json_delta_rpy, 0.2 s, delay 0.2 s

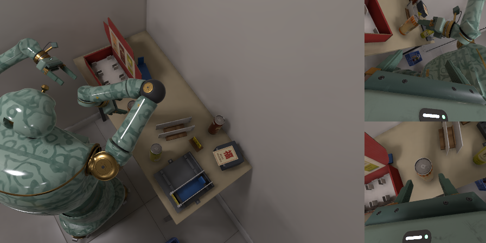R 391 -165 178, 39 -48 -79, -78 -62 -1, 66. L 412 100 234, -29 -90 -33, -74 -1 67, 110. Base. Camera -111 -439 1250, 43 -2 -90, 25 -96 14

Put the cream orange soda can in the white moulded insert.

{"right": {"position": {"x": 3.3, "y": -4.6, "z": -7.1}, "rotation": {"roll": -0.4, "pitch": 0.2, "yaw": 0.1}, "grip": 0.91}}
